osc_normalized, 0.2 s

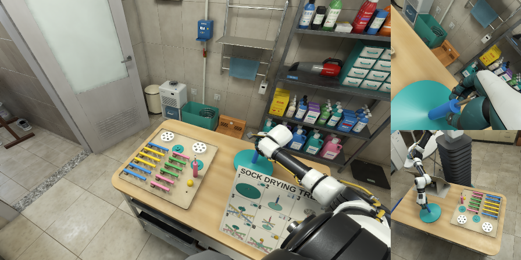R 404 -610 138, 0 0 -100, 79 -61 0, 17, tips 15 31 124, 23 64 125, 5 63 125, -10 41 57, -22 41 52. Base. Head -30 42. Camera 63 -49 790, 64 -37 -67, -50 -87 0

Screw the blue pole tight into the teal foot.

[0.003, 0.001, 0.003, -0.007, 0.007, -0.423, 0.94, -0.002, -0.009, 0.002, 0.000, 0.000, 0.000, 0.000, 0.000, 0.000, 0.000, 0.000, 0.000, 0.000, 0.000, 0.000, 0.000, 0.000, 0.000, 0.000, 0.000]
